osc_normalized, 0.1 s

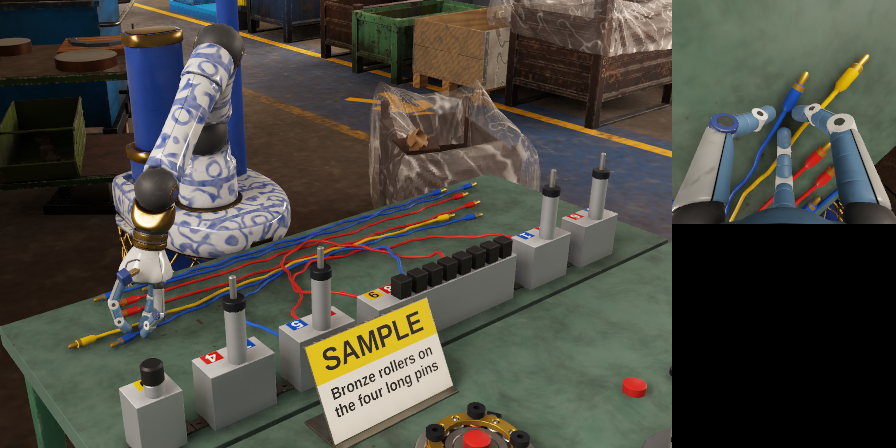R 448 -363 18, 5 -26 -96, -98 -18 0, 23, tips 0 -20 147, 17 10 147, -16 10 146. Base. Camera 1652 -839 764, -73 56 -40, 61 79 -1

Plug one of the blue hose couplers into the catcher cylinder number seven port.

[0.001, 0.002, -0.005, 0.000, 0.000, 0.000, 0.67, 0.000, 0.000, 0.000, 0.000, 0.000, 0.000, 0.000, 0.000, 0.000, 0.000, 0.000, 0.000]
